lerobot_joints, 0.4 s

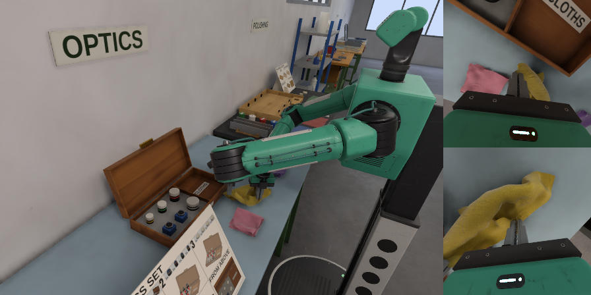R joints 57 12 -100 96 -125 79 -31, 417 48 25, 1 0 -100, -85 -53 -1, 4. L joints 75 35 -109 100 -108 66 -89, 526 154 79, 0 -1 -100, 35 -94 1, 2. Torso joints 777. Base. Camera 155 1039 829, 38 -79 -48, -88 -46 6
{"right_j1.pos": 56.8, "right_j2.pos": 12.0, "right_j3.pos": -99.7, "right_j4.pos": 96.3, "right_j5.pos": -125.4, "right_j6.pos": 78.8, "right_j7.pos": -31.4, "right_grip.pos": 3, "left_j1.pos": 75.3, "left_j2.pos": 35.4, "left_j3.pos": -108.8, "left_j4.pos": 100.5, "left_j5.pos": -108.1, "left_j6.pos": 65.6, "left_j7.pos": -88.9, "left_grip.pos": 2, "t1.pos": 776.7, "forward.pos": 0.0, "left.pos": 0.0, "turn_left.pos": 0.0}

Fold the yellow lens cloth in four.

{"right_j1.pos": 59.4, "right_j2.pos": 13.5, "right_j3.pos": -98.1, "right_j4.pos": 102.0, "right_j5.pos": -123.1, "right_j6.pos": 82.5, "right_j7.pos": -29.2, "right_grip.pos": 0, "left_j1.pos": 75.3, "left_j2.pos": 35.4, "left_j3.pos": -108.8, "left_j4.pos": 100.5, "left_j5.pos": -108.1, "left_j6.pos": 65.6, "left_j7.pos": -88.9, "left_grip.pos": 2, "t1.pos": 776.8, "forward.pos": -0.2, "left.pos": 0.0, "turn_left.pos": 0.0}
